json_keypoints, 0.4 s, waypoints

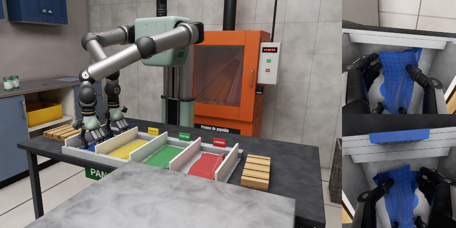R 479 46 19, 0 1 -100, -20 98 1, 49, tips 0 -20 144, 23 54 147, 0 47 147, -23 54 147. L 651 82 19, 1 0 -100, 20 -98 0, 54, tips 0 24 144, 23 -54 147, 0 -47 147, -23 -54 147. Base. Camera 1318 1051 460, -77 -59 -25, -61 79 1
{"right": {"points": [479.8, 45.1, 138.7, 486.2, 12.0, 18.4, 472.6, 80.1, 19.0], "thumb": [0.0, -19.9, 144.2], "index": [23.0, 54.0, 146.9], "middle": [0.0, 47.3, 146.7], "ring": [-23.0, 53.6, 146.9]}, "left": {"points": [649.4, 81.3, 139.5, 657.9, 45.3, 19.5, 643.2, 117.8, 19.5], "thumb": [0.0, 24.5, 144.3], "index": [23.0, -54.3, 146.6], "middle": [0.0, -47.2, 146.6], "ring": [-23.0, -53.6, 146.9]}, "base": [0.0, 0.0, 0.000]}

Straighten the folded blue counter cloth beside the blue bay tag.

{"right": {"points": [475.4, 60.6, 141.6, 486.0, 14.1, 26.0, 472.2, 83.0, 18.6], "thumb": [0.0, -21.4, 144.7], "index": [23.0, 54.0, 147.0], "middle": [0.0, 47.4, 146.7], "ring": [-23.0, 53.7, 146.2]}, "left": {"points": [648.0, 96.7, 142.1, 657.0, 46.8, 27.0, 642.4, 120.2, 18.6], "thumb": [0.0, 25.9, 144.7], "index": [23.0, -54.4, 146.2], "middle": [0.0, -47.3, 146.5], "ring": [-23.0, -54.0, 146.9]}, "base": [0.0, -0.1, -0.001]}
